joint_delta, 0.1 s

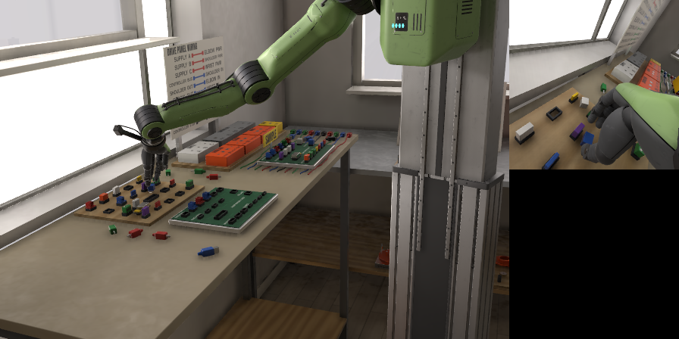R joints 24 41 47 -92 124, 373 -637 47, 8 -15 -98, -82 -57 2, 34, tips 15 23 124, 24 71 125, 6 72 125, -10 40 66. Torso joints 888. Base. Camera 1311 617 545, -70 -65 -30, -67 74 -4

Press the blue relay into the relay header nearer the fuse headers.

R502493478526501501t500500500i500500500m500500500r500500500
